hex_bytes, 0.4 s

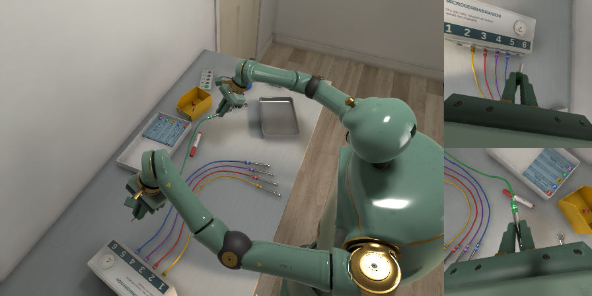R -13 883 926, -49 86 -14, -46 -11 88, 11. L -251 833 450, -38 91 -17, -74 -19 65, 10. Base. Camera 1054, -1 77 64, 100 1 0

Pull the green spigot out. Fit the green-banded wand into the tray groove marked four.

800800800800800800FFF8048027FB800800800FFF9072A4A58
